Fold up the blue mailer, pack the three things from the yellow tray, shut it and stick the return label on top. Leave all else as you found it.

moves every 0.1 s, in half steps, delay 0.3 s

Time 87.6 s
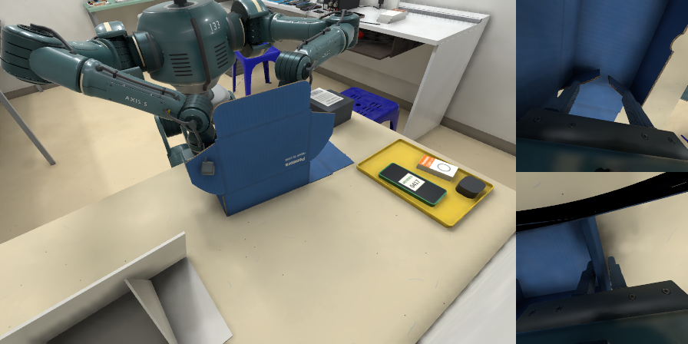C543 R466621369501600500410501457027e397536375 L515611391500600499455501589077e557558455

R498496499
R503498499
R503500499
R499502497
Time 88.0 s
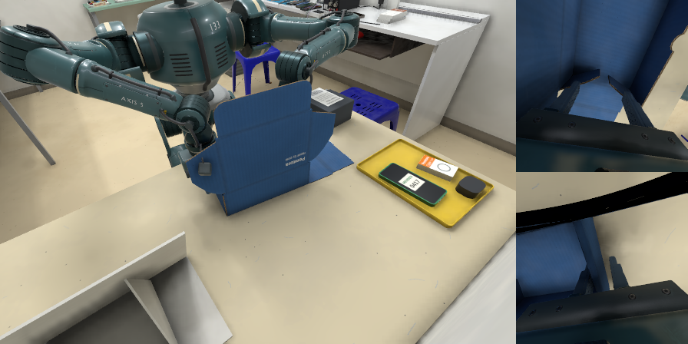C543 R465620369502600500410502457024e395536375 L515611391499600499455501589077e557558455

hold
hold
hold
hold
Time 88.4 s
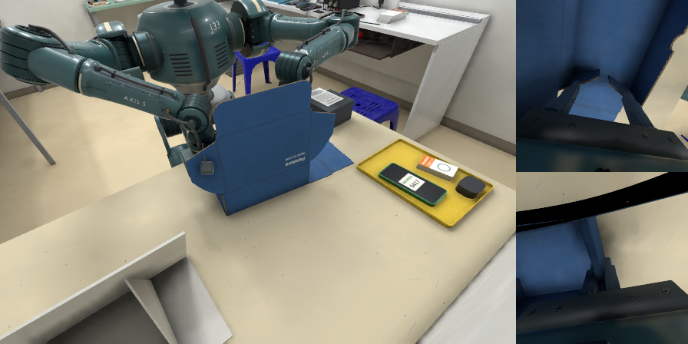C543 R466621369502600500410502457011e396536375 L515611391499600499455501590077e557558455

hold
hold
hold
hold
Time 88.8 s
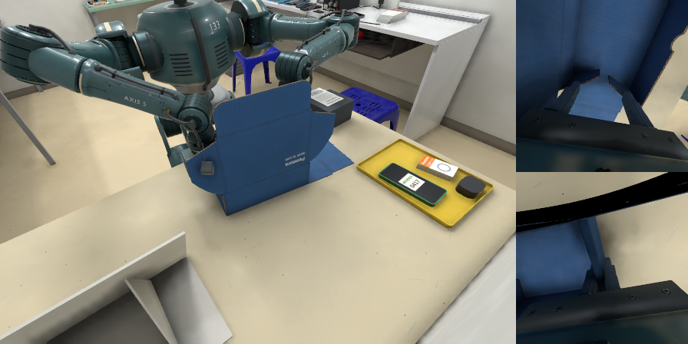C543 R466621369501600500410501457010e396536375 L515611391499600499455501590077e557558455

R499496497498500499500
R502492496492500498500
R501498494483500493500e487492502
R502506492475500487500e480502499
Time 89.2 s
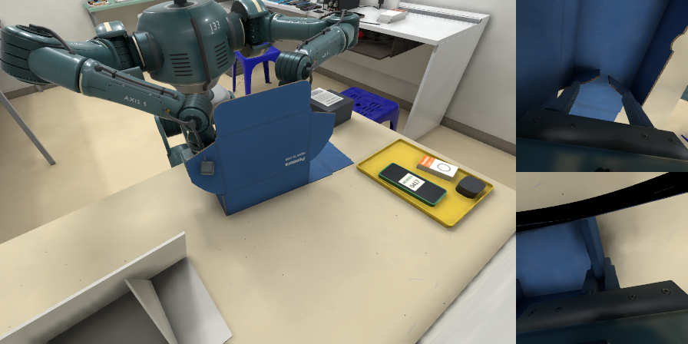C543 R466621369501600500410501457010e397536375 L515611391499600499455501590077e557558455

R503510490470500484500e477508497
R503510490467500485500e480510496
R504518488466500484500e493512496
R504526488469500486500e497520494
